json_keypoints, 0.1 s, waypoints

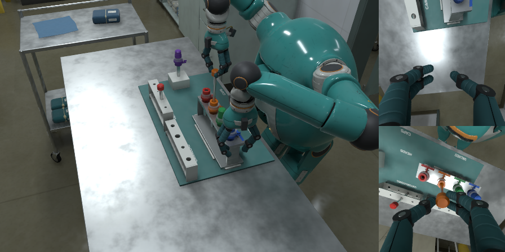R 337 5 291, -1 3 -100, -42 91 3, 18, tips 0 -19 145, 12 16 146, -12 16 147. L 401 337 251, 1 0 -100, -99 16 -1, 32, tips 0 25 145, 12 -24 147, -12 -24 146. Base. Camera 743 970 945, -23 -72 -65, -95 31 0
{"right": {"points": [338.1, 2.4, 411.0, 345.2, -11.6, 290.6, 329.2, 22.4, 291.6], "thumb": [0.0, -18.5, 145.1], "index": [11.5, 16.2, 146.4], "middle": [-11.5, 16.2, 146.7]}, "left": {"points": [400.4, 337.1, 370.6, 375.7, 341.5, 250.4, 426.6, 333.2, 250.7], "thumb": [0.0, 24.7, 145.0], "index": [11.5, -23.9, 146.5], "middle": [-11.5, -24.0, 146.4]}, "base": [0.0, 0.0, 0.000]}

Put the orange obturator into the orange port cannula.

{"right": {"points": [338.2, 2.4, 346.0, 342.3, -5.1, 225.7, 332.3, 16.2, 226.3], "thumb": [0.0, -4.3, 139.9], "index": [11.5, 5.8, 142.5], "middle": [-11.5, 4.5, 142.6]}, "left": {"points": [399.8, 337.3, 370.3, 375.3, 342.1, 250.1, 426.2, 333.1, 250.5], "thumb": [0.0, 24.8, 145.0], "index": [11.5, -25.2, 146.6], "middle": [-11.5, -23.7, 146.3]}, "base": [0.5, -0.6, 0.000]}
